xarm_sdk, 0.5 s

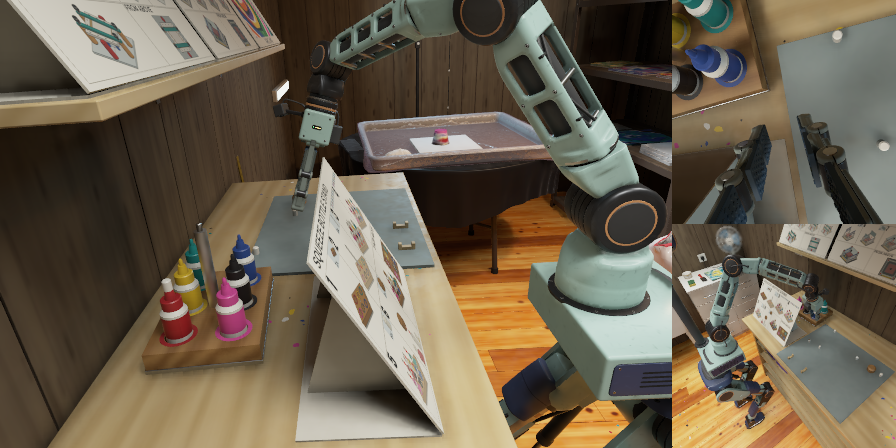R 542 -232 1018, 31 17 -94, 8 -99 -15, 30. Base. Camera 432 651 1342, 4 -92 -40, -100 -1 -7
arm.set_servo_cartesian([541.5, -232.5, 1018.3, -170.6, -18.5, 1.4])
arm.set_gripper_position(186)
base.move(0.0, 0.0, 0.0)

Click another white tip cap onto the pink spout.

arm.set_servo_cartesian([474.3, -260.2, 945.1, -178.9, -21.6, 2.1])
base.move(-0.1, 0.1, 0.0)
